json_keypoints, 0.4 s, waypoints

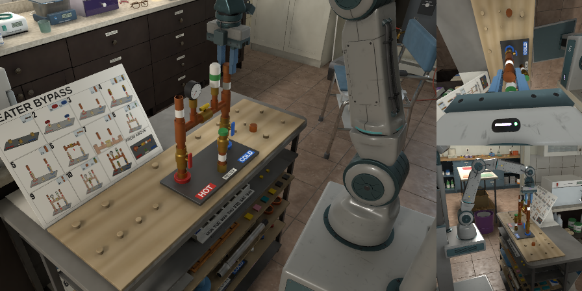R 512 -131 293, 0 0 -100, -99 11 0, 27. Base. Camera 55 705 696, 41 -71 -58, -86 -51 2
{"arm": {"points": [512.3, -130.4, 413.4, 535.4, -133.3, 293.4, 489.1, -128.4, 293.4]}, "base": [0.0, 0.0, 0.000]}

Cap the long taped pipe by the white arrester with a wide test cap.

{"arm": {"points": [512.0, -130.2, 396.0, 522.1, -131.8, 276.0, 502.2, -129.7, 275.9]}}
